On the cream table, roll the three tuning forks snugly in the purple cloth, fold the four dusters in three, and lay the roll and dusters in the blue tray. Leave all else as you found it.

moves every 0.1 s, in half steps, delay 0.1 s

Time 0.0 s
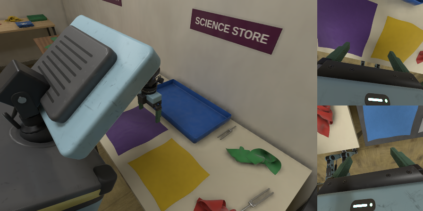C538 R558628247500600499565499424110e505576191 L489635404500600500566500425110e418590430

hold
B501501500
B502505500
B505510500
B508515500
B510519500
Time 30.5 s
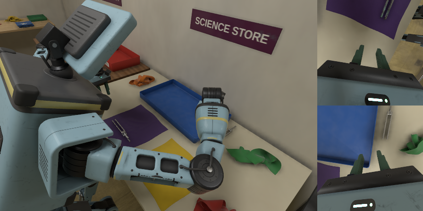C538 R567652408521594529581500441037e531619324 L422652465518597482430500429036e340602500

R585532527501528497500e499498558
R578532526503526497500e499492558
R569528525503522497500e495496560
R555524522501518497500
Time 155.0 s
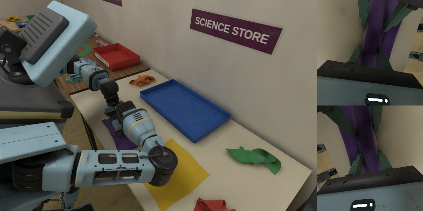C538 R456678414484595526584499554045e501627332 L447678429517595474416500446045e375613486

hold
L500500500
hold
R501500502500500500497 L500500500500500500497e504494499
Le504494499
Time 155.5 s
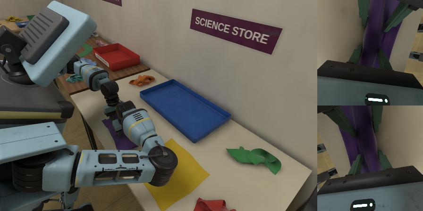C538 R456678414484595526584499554045e501627332 L447678429517595474416500446044e375612486

L503500501
hold
R502500499500500500497 L500500500500500500497
R503500501
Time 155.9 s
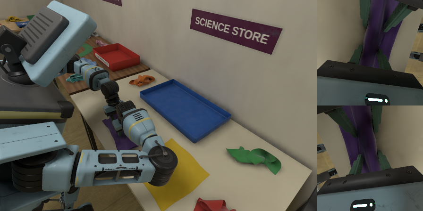C538 R456678414484595526584499554039e501627332 L447678429517595474416500446039e375612486

hold
hold
hold
R500500500500500500497 L502500499500500500497
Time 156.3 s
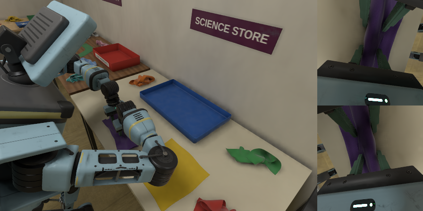C538 R456678414484595526584499554036e501627332 L447678429517595474416500446036e375612486

R500500500500500500496 L502500499500500500496
hold
hold
hold
R500500500500500500495 L500502500500500500495
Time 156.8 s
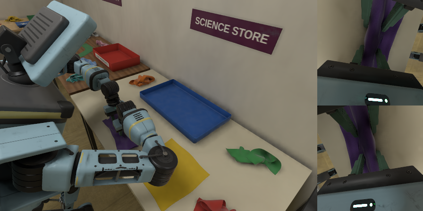C538 R456678414484595526584499554035e501627332 L447678429517595474416500446035e375612486

hold
R500500500500500500495 L500500500500500500495
hold
R500500500500500500495 L500500500500500500495
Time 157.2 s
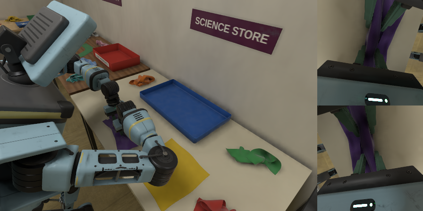C538 R456678414484595526584499554025e501627332 L447678429517595474416500446026e375612486

hold
R500502500500500500495 L501500502500500500495
hold
hold
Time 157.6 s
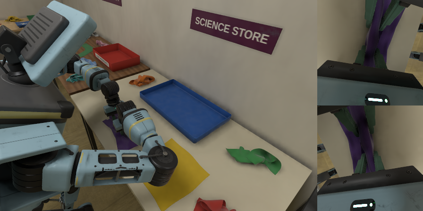C538 R456678414484595526584499554021e501627332 L447678429516595474415500447025e375612486

hold
R500502500500500500495
hold
R498502501500500500504
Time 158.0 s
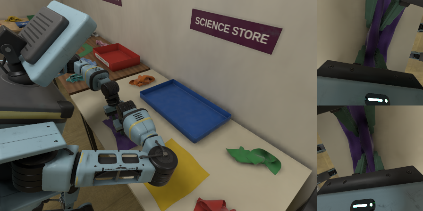C538 R456678414484595526584499554021e501627332 L447678429516595474415500447025e375612486

hold
hold
hold
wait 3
R501492502 L503492501
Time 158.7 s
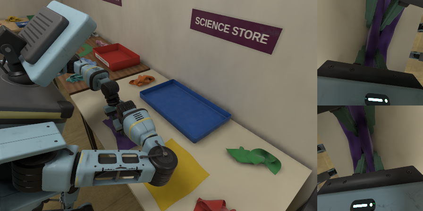C538 R456678414484595526584499554020e501627332 L447678429516595474415500447025e375612486

R503482501 L505480502
R503472503500500500504 L506470504
R504468505 L507466506
R507466506 L509464507
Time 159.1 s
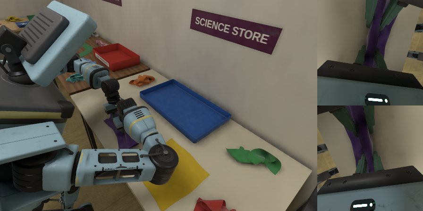C538 R458672415484595526584499554018e501624333 L448672430516595474415500447025e375610486

R509464507 L512464508
R511462506 L514462509
R512462508e505472507 L514460509
R512462510 L515462511
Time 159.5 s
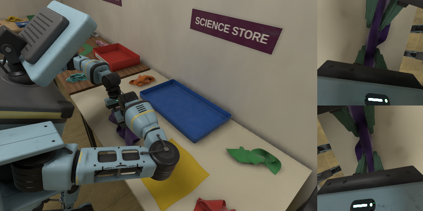C538 R460665417484595526584499554018e502620334 L450665431516595474415500447025e376606486

R512466510 L515464511e507476497
R510472509 L514470509
R508478505 L511478506
R503488503 L506486504
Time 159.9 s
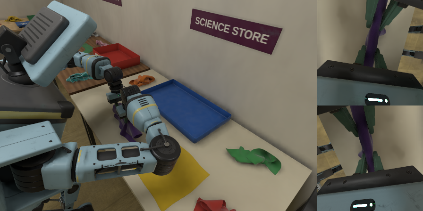C538 R462659419484595526584499554018e503616335 L453659433516595474415500447025e377602485

hold
L501498502502498499504
hold
R499498498500500500504 L500500500499500498504
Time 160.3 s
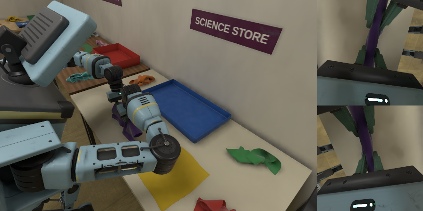C538 R462659419484595527584499554018e503616335 L453658433516595474416500446020e377602485

R499498498498500501504 L500500500500500500504
R500500500499500503504 L500500500500500500504
hold
L499498498500502500504
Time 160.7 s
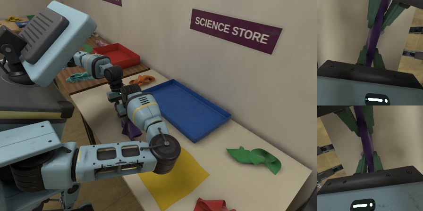C538 R462659419484595526585500553017e503616335 L453659434517595475416500446018e377602485

hold
L500498500500500500504
hold
R497500499500498500504 L500498500500500500504
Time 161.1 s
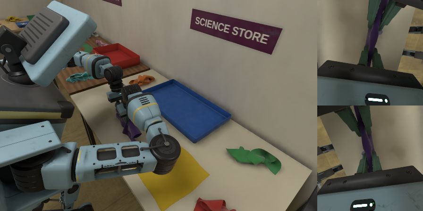C538 R462659419483595526584500553013e503616335 L453659433516595475416500446012e377602485

hold
L500498500
hold
R500500500
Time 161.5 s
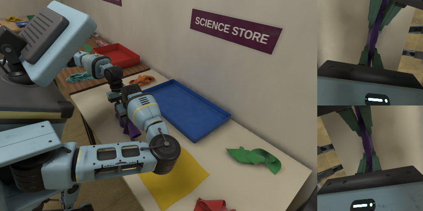C538 R462659419484595526584500554012e503616335 L453659433516595475416500446012e377602485

R500498500500500500500 L500498500499500498500
hold
hold
R500500500
hold
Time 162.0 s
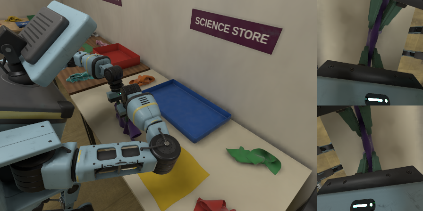C538 R462659419484595526584499554012e503616335 L453659433517595474416500446012e377602485

hold
R499508498499500503500 L497506499498500501500
R497516497498500505500 L497514499497500503500
R496522495495500508500 L495522498497500508500
R493524494493500509500 L492522495495502508500
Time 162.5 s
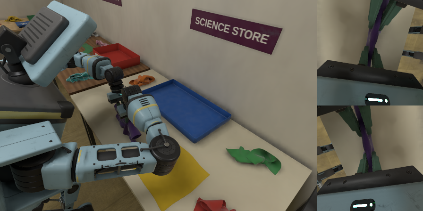C538 R462662418480595524584504553011e502618335 L453662433513595472416495446012e378604485

R488524490492500512504 L486522491492500512500
R482522487491500516500 L480520488489500517500
R479520484488500520500 L478518487488502520500
R476518483486500520500 L477516485488500520500
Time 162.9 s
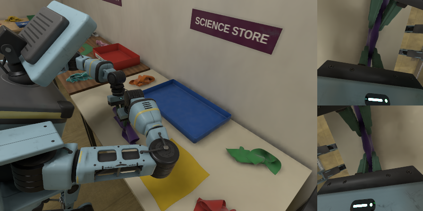C538 R458667416470594518583516553011e502622335 L449666430503594465417483447012e379608484

R480516486486500520500 L480514488488500520500e509510495
R486512491488498520500 L486510492487500518500e510508494
R491512493488498520500 L490508495488500520500
R491510493486500520500 L492508495488500520500
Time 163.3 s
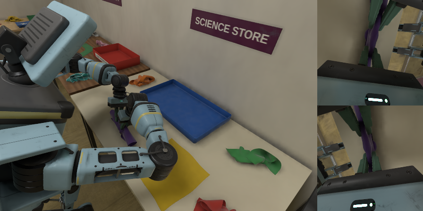C538 R455670414457590509580533551011e500626336 L446669428489590457421466449012e382611482

R492510495488500520500 L492508497487500518500
R494508496489500517500 L494506496489500515500
R496506495491500514500 L495504498492500512500
R497502497494500511500 L497502499495500508500
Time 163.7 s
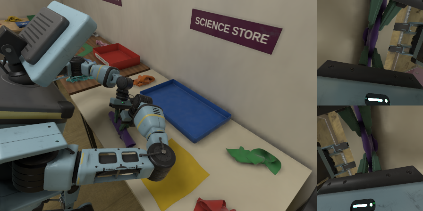C538 R454671413446584502575547547011e499629337 L444671427479584450426453452012e384614480

L498500501498500505500
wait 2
R499500498
hold
R500502500497500503500 L500500500499500503500
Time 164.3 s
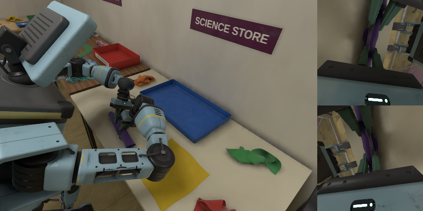C538 R453672413444583501574549547011e499629337 L444671427477583449427450453012e385615480

R500502500495498508500e498498507 L501502502495500508500
R503504501492498514500 L503504503492500512500
R503506501491500514500 L503504503491500514500
R502506499489500517500 L503506503491500514500
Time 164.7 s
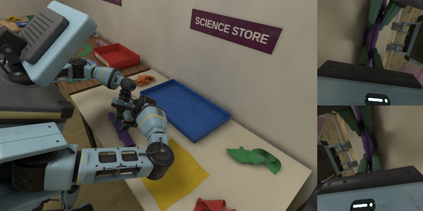C538 R454673413436577496568559543011e498630339 L444672428469577444432440457012e388617478

R503506501489500517500 L503504503491500514500
R503506501489500517500 L503504503491500516500
R503506501491500516500 L503504503491500516500
R503506501491498514500 L503506503491500514500
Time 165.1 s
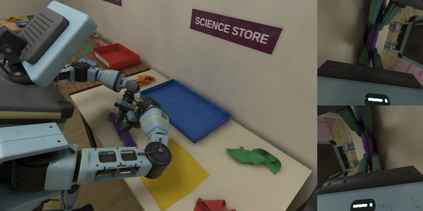C538 R454674414428569492562568539011e496633341 L445673428461569439439431461012e392620473

R503506501491498514500 L503506503491500514500
R503508501491500514500 L504506505492500514500
R502508499492500512500 L503506503494500511500
R500508500493500509500 L503506501495500508500
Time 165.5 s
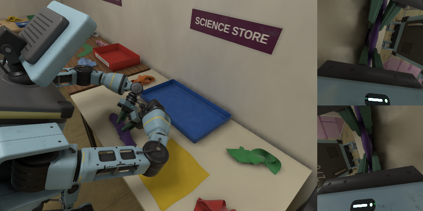C538 R455674414422561488554577534011e494635345 L446674428454560434447423466012e396623469

R498500501501500497500 L498498501503500497500
R497500499 L497498499
hold
hold
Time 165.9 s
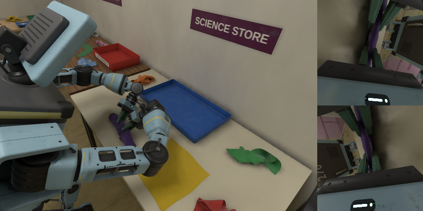C538 R455674414422562488555576535011e494635344 L445674428455562435446424465012e395623470

hold
hold
hold
R499500496500498500507 L499500498499500498506
R497500497500498500510 L497500499500500500510
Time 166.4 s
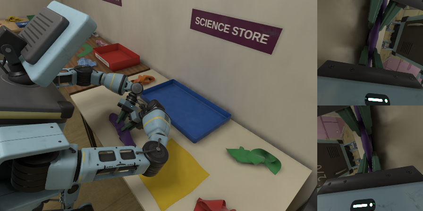C538 R455674414422562487555576535019e494635344 L445674428455562435445424465019e395623470

R497498497500500500506 L497498499500500500505
R497496499500500500504 L497496499500500500504
R497494499 L497494499
R497496499500500500500 L497496499
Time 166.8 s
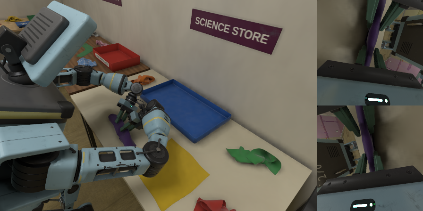C538 R454674413422562487555576535025e494635344 L445673428455562435446424465026e395623470

hold
hold
hold
hold
R512490508 L514490508
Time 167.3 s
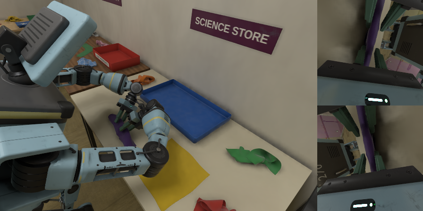C538 R454674413422562487555576535025e494635344 L445673428455562435446424465026e394623471

R524478517500500500503 L525480516
R532472522 L533472519
R529472521 L531472518502500499504
R522474513 L522476513
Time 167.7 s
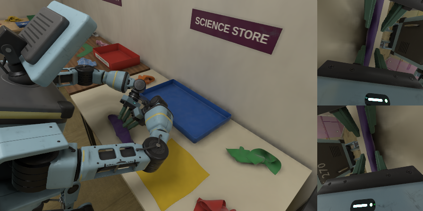C538 R460668417422562487555576535028e494631348 L451668432455562435446424465027e400620466

R512482504501500497505 L509482507501502497507
R507486497503500492500 L501486504505502492500
R504484494507500484505 L500484504510500488504
R504486494511498479500 L497486503514500482500e474470533
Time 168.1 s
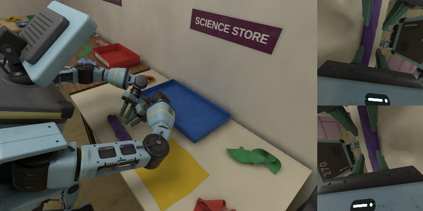C538 R462665417426566489559572537038e496629347 L452664433458567438441428462038e399617468

R504488494513498473504 L495488504517502476505
R503488492515498471500e520470473 L492488507520502473500
R503488492518500468504 L492488507521502471504
R503490492517498466500 L494490507523502470500
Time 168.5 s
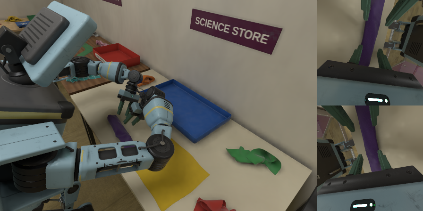C538 R463662416442582497572553545046e499623341 L451662434472582450429447454047e391610476

R502492493517498466504 L494492507523502470504
R502492495518498468500 L494494507521502471500
R502492495516498470504 L494494507520502473504
R502494495512498476500 L495496504517502476500e472478517
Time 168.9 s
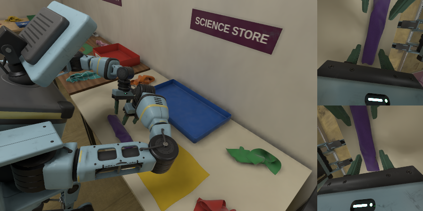C538 R463660414464593507581527551054e502619337 L450660436491593465419472448055e383606482

R500498496510500481500 L495498504513502482500
R501500497506500489500 L497498503507502491500
L498500501503500497500
hold
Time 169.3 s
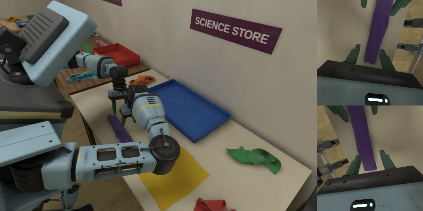C538 R463660414473596512583517552054e502617335 L449660436499596471417483447055e380603484

hold
hold
B500498500
B500495500
R500500500 B500491500
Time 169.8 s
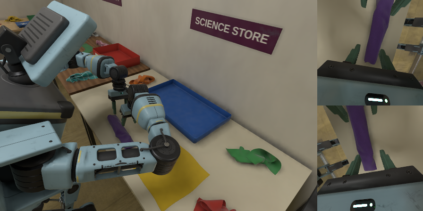C538 R464660414473596512583517552054e503617335 L449660436499596471417483447055e380603483

B500486500
B500482500
B500479500
B500477500
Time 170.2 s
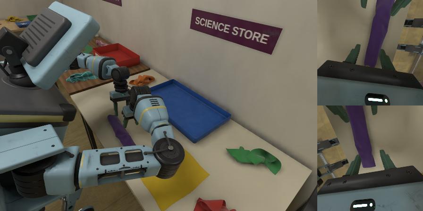C538 R468660409473596512583518552054e508617329 L453660431499596471417483447055e385603478

B500474500
B500471500
B500468500
B500466500
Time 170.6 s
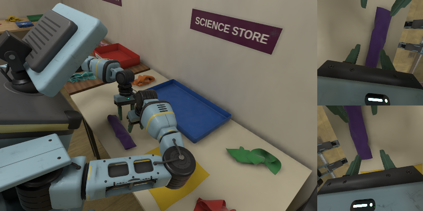C538 R475660400473596512583518552054e516617320 L461660422499596471417483447055e393603469

B500464501
B500463501
B500462500
B500461500
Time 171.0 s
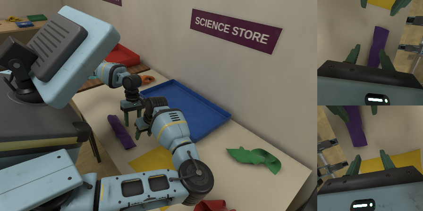C538 R485660388473595512583518553054e526617308 L471660410499596471417483447055e403603457

B500461500
B500461500
B500461500
B500463500
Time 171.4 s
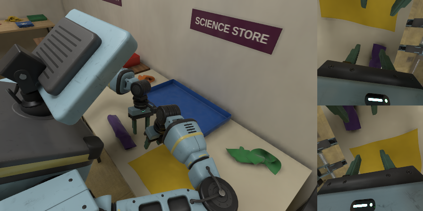C538 R497660376473595512583518552054e537617296 L482660398499596471417483447055e414603444

B500464500
B500466500
B500468500
B499470500
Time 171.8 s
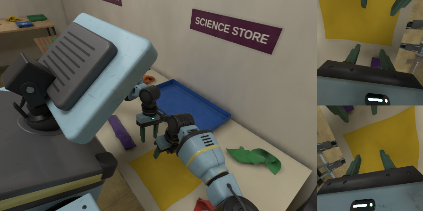C538 R508660363473595512583518553054e547617284 L493660385499596471417483447055e424603433

B499473500
B500476501
B500479500
B500483500
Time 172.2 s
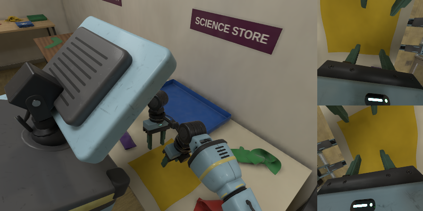C538 R514660355473595512583517553054e554617276 L499660377499596471417483447055e431603425

B500487500
B500490500
B500494500
R500500500
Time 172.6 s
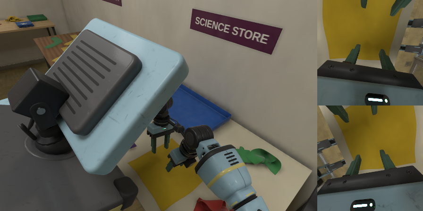C538 R517660351473595512583518553054e557617273 L503660373499596471417483447055e434603421

hold
hold
hold
hold
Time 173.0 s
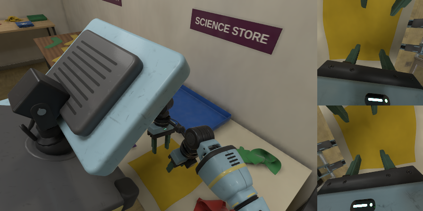C538 R517660351473595511583518553054e557617273 L503660374499596471417483447055e434603421

R504506481497496493495 L481506507509498501495
R506510466494494483500 L463510516517496500500
R506514455491492478495 L452514521523496500495
R505520451491490476495 L450518519524496501500
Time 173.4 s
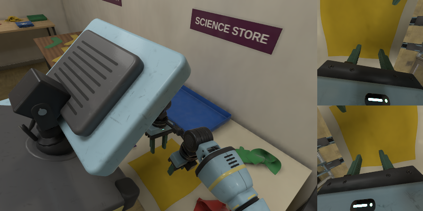C538 R518661347480598508583512555047e558616271 L498661376499598479418488444045e430602423

R507524452490490478495 L455524517522496500495
R508524459491494482495 L461524515520496501500
R504526466495496487495 L468528510515498501495
R500530472498498490495 L474530506511500500500e493500503
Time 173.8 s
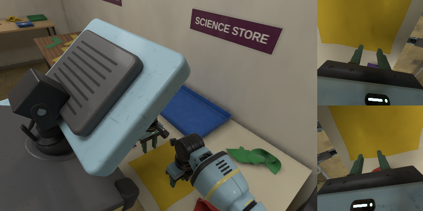C538 R520666337495600501581504559037e558616268 L489666379499600495420496441035e426601425

R501530480499500492495 L481532501508500499497
R501528485498500494500 L489526500
R501518491 L494516500
hold
